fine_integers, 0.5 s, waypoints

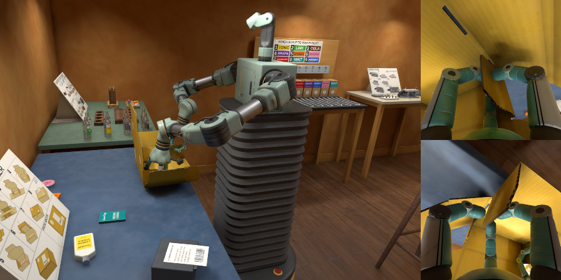R 426 -148 55, 34 2 -94, -5 100 0, 18, tips 0 -18 131, 14 8 130, -14 8 130. L 546 105 30, 21 0 -98, -2 100 0, 0, tips 0 10 131, 4 -5 132, -6 -5 132. Base. Camera 692 1283 660, -29 -89 -35, -95 30 5
42646,-14772,5475,-725,27933,115,1756,0,-1794,13107,1401,800,13024,-1416,800,13015,54620,10519,3001,-308,29294,-25,24,0,968,13144,436,-546,13187,-582,-505,13211,0,0,0

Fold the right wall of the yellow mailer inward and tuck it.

42733,-14753,5291,-740,27914,127,912,0,-1315,13239,985,571,13234,-996,606,13229,54561,10506,2717,-279,29354,-18,922,0,-620,11871,-1323,745,11185,1387,842,11191,-1,1,1
